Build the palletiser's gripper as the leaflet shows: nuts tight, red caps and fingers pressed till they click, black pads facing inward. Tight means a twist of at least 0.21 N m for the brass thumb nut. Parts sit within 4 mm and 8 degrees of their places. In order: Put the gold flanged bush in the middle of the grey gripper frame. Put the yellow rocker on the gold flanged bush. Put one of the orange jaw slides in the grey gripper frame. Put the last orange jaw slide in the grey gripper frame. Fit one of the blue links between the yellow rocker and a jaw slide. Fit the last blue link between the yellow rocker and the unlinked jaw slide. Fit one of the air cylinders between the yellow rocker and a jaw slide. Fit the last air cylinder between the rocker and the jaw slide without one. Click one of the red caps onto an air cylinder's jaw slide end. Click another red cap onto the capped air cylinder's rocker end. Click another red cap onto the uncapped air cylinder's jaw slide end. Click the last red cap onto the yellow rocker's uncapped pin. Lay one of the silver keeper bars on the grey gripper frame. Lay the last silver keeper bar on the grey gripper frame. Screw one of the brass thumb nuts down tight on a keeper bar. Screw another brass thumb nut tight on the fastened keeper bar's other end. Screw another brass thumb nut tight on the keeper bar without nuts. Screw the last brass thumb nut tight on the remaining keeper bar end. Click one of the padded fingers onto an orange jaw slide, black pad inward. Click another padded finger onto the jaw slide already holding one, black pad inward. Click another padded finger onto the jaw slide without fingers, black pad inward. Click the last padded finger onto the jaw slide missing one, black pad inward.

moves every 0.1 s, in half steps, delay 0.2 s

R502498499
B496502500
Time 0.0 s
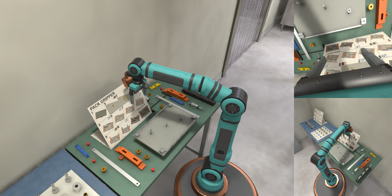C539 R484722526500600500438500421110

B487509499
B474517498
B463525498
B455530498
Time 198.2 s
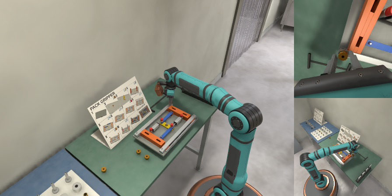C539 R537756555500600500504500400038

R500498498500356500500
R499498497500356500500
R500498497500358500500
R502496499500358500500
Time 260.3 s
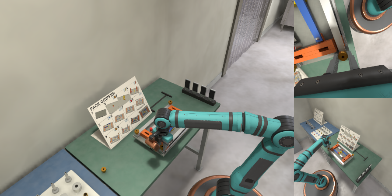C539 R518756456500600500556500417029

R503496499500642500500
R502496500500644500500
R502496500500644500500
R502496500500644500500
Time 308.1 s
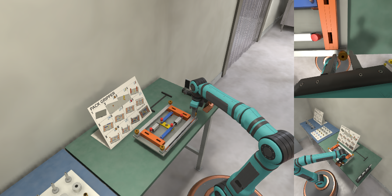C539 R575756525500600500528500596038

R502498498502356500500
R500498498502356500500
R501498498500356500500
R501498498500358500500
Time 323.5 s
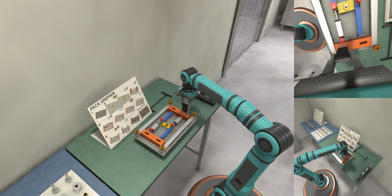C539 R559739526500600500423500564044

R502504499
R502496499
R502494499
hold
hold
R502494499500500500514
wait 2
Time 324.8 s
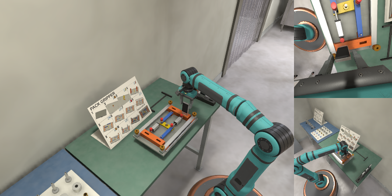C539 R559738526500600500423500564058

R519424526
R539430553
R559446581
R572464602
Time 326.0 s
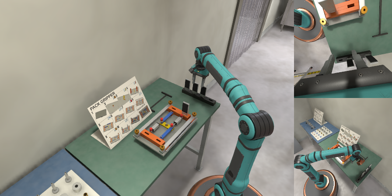C539 R585722565499600499423500564055

R574540605
R563568588
R549592568
R530598543
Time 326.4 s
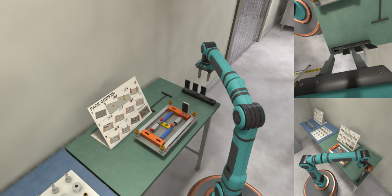C539 R598726583499600499423500564055

R517588520
R507558505
R503530500502500499500
hold
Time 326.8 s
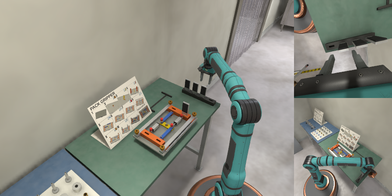C539 R603742591499600499423500564055

hold
hold
hold
hold
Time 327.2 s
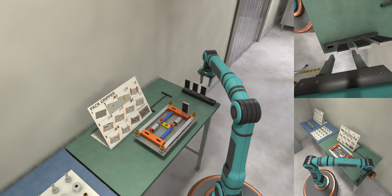C539 R604744591500600500423500564055

R499498496
R499496496
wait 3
R497516497
R495536497
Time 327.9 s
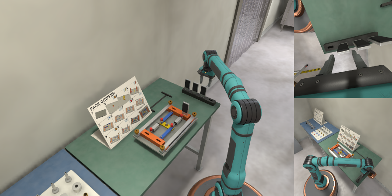C539 R603744591500600500423500564055

R495546497
R497542497
R500532497
R500524497
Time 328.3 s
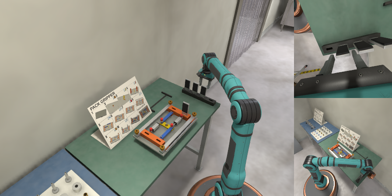C539 R603751591500600500423500564055

R500514497
hold
hold
hold
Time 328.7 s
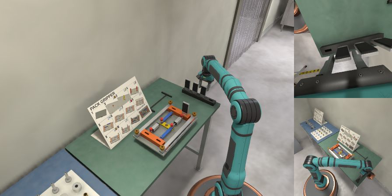C539 R603754591500600500423500564055

R500498497500500500475
hold
hold
hold
R500484497
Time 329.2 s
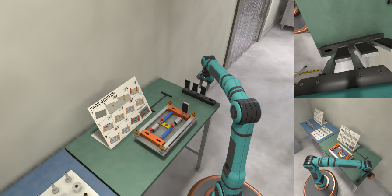C539 R603754591500600500423500564044

R500462497
R496436493
R487416485
R466410468
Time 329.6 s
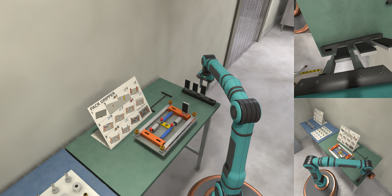C539 R602750591500600500423500564044

R441416448
R417432429
R402448417
R396462410
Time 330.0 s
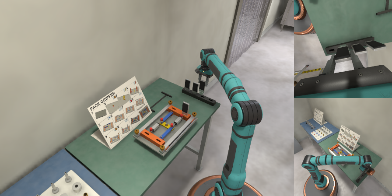C539 R594737584500600500423500564044

R393470409
R392474408
R392478408
R392480408
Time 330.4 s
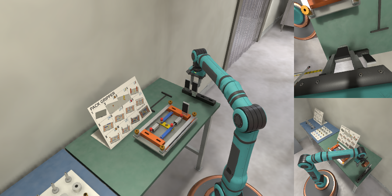C539 R577731570500600500423500564044

R392480408
R391482406
R391484406
R400492414
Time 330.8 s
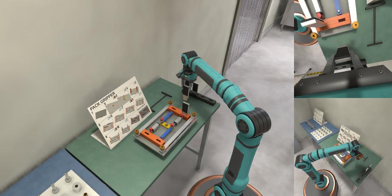C539 R559728555500600500423500564044

R416502427
R441510448
R467510470
hold
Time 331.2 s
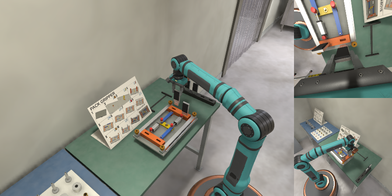C539 R544728542500600500423500564044

hold
hold
hold
hold
hold
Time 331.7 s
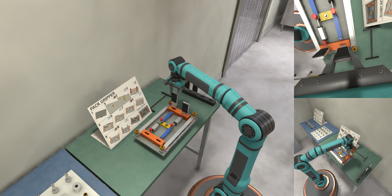C539 R542729541500600500423500564044

R502498499
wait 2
R500506497
R500512497
R500518497
R500520497
R500524497
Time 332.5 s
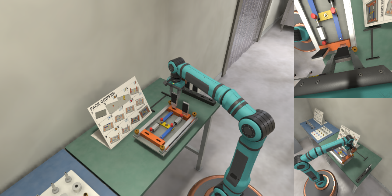C539 R542731541500600500423500564044

R500528497
R500532497
R502532499
R502528499
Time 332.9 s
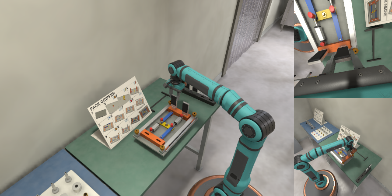C539 R542736541500600500423500564044

R502522499
R502516499
R502514499
R502504499
R502496499
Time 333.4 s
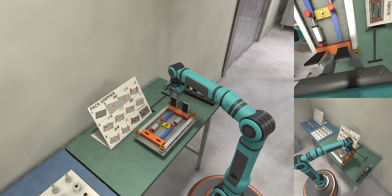C539 R542739541500600500423500564044

R502494499
hold
hold
R502494499502498499514
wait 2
R500498497500500500500
R500494497
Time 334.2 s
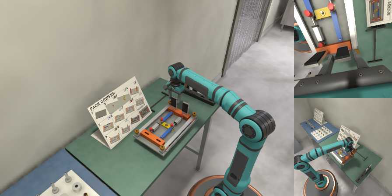C539 R542739541500600500423500563058

R500474497
R503452500
R513436513
R527434530
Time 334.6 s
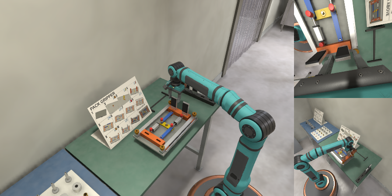C539 R542736541500600500423500563058

R548452559
R566476583
R580498600
R586510605500500500497
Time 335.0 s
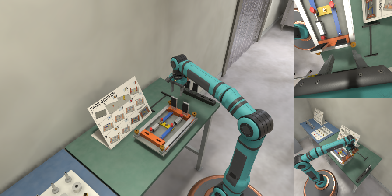C539 R548727549500600500423500563058

R588516607
R587522607
R587524607
R587524607
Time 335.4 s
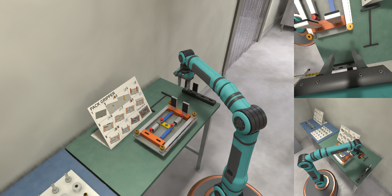C539 R562730567499600499423500563055

R587526607
R585526606502502499500
R583532605
R580536600
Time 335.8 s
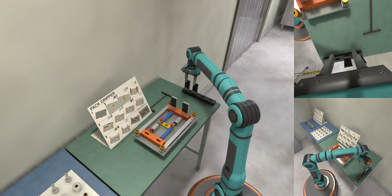C539 R577734585499600499423500564055

R568544582
R550546560
R528536531
R513520513
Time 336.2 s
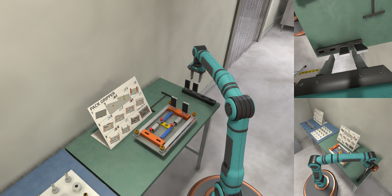C539 R588741600499600499423500564055

R504508502502500499500
hold
hold
hold
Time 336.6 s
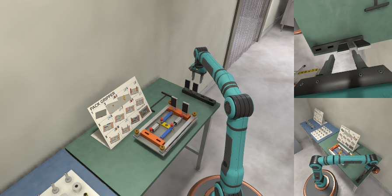C539 R590744602500600500423500564055

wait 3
R499496496
hold
hold
R500496497
hold
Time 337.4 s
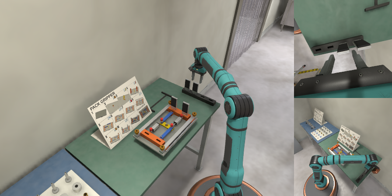C539 R590744602500600500423500564055

hold
R497516497500498500500
R496534498
R496546498
R497542497
R499532496
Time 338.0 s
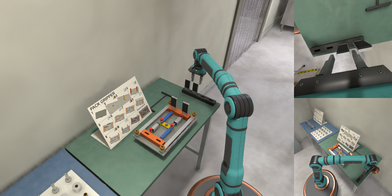C539 R589749602500600500423500563055

R502522496
R500514497
hold
R500500497
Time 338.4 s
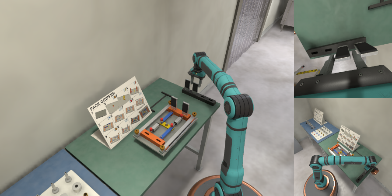C539 R589754602500600500423500563055

R500496497500500500475
hold
hold
hold
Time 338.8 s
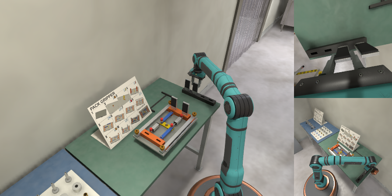C539 R589754602500600500423500563044

R500492497
R500472497
R500446497500498500500
R500418497500492500500
R500398497500484500500
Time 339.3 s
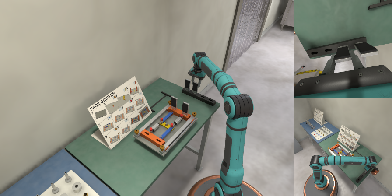C539 R589751602500600500422500563044

R499378496500474500500
R497366492500464500500
R487360482500454500500
R478362469500446500500
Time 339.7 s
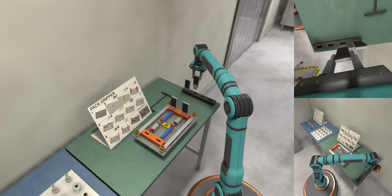C539 R589733602500600499415500553044

R461374448501436502500
R445390428501428502500
R431416409500422500500
R422442397500420500500
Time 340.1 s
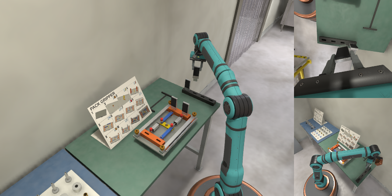C539 R583712595500600500402500520044

R416464391500420500500
R414482387500422502500
R411492383500424502500
R410496382499424502500
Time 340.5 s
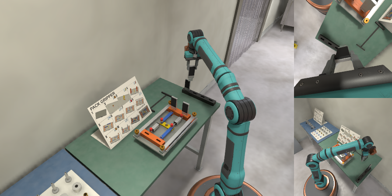C539 R570704578501600500404501474044

R411498383499424502500
R412498385499424502500
R411498386499424502500
R409498385500424500500
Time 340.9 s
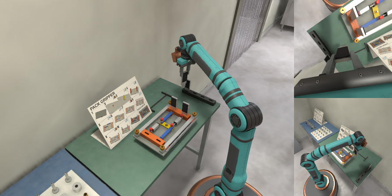C539 R555704559500600500424500435044

R408496383500424500500
R409498383498426501500
R410498383498426501500
R410498384498426501500
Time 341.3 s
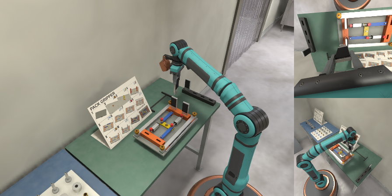C539 R540704540501600501460501408044

R411498385498424501500
R410498385498424502500
R410498385498424502500
R409500385498424502500
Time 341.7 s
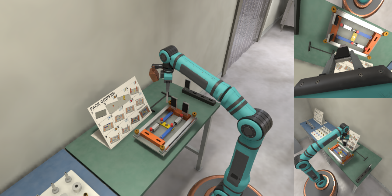C539 R525704521501600500503500400044

R411502384498424502500
R412510386500424502500
R414528390500428500500
R420550398500432500500
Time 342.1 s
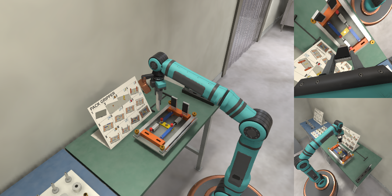C539 R510704502500600500546500411044

R434580415497444501500
R449602436497458500500
R471606461499474501500
R485596478
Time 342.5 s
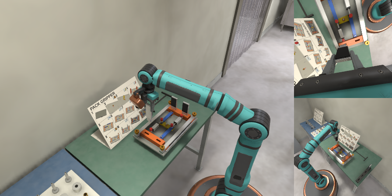C539 R498716487500600500574500432044

R498564491
R500534497
hold
hold
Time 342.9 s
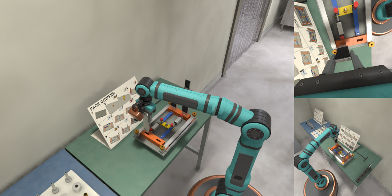C539 R496729485500600500577500436044

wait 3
R503498500
R504498502
hold
hold
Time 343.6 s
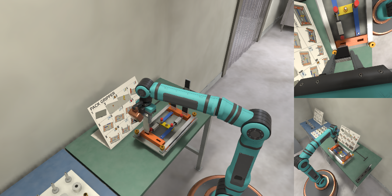C539 R496729485500600500577500436044

hold
R504504502
R504512502
R504518502
R504520499
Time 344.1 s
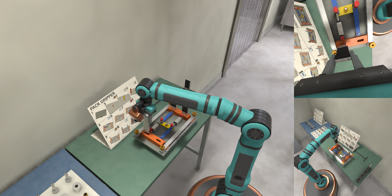C539 R496730485500600500577500436044

R504524499
R503528497
R502532499
R502532499
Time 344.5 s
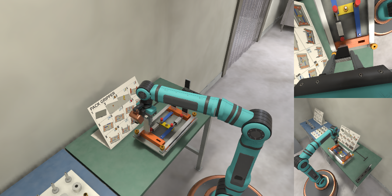C539 R496735485500600500577500436044

R503528500
R503522500
R503514500
hold
